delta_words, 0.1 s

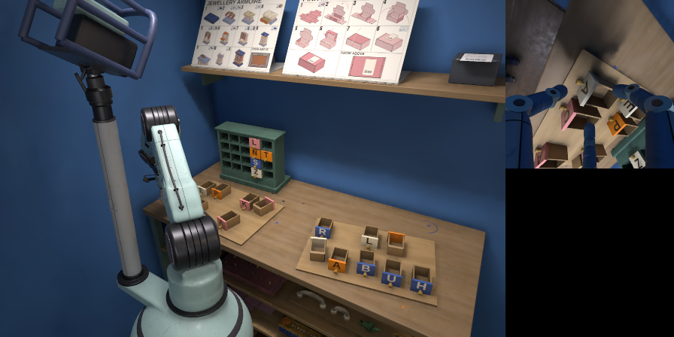R -388 777 1259, 17 95 25, 55 -31 78, 71, tips 0 -43 146, 38 22 147, -38 21 146. Base. Camera 871, -3 47 88, 100 6 0

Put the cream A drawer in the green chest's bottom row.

R right 1 down 4 away 1 tipaway 0 open 1t500500500i500500500m500500500 B500500500
